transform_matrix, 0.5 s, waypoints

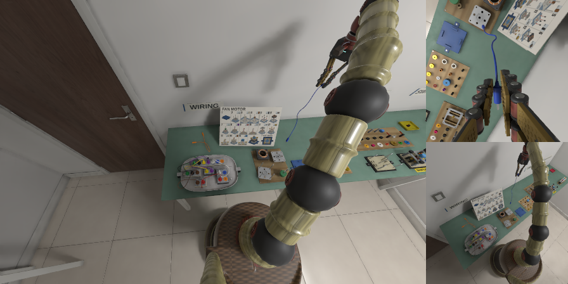R 660 -373 518, 1 -1 -100, 84 55 0, 11. Base. Camera 52 183 937, 55 -1 -83, -3 -100 0
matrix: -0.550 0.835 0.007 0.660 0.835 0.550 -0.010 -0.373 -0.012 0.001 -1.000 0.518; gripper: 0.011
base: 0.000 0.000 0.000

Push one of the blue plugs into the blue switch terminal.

matrix: -0.010 1.000 -0.001 0.569 1.000 0.010 -0.001 -0.234 -0.001 -0.001 -1.000 0.521; gripper: 0.009
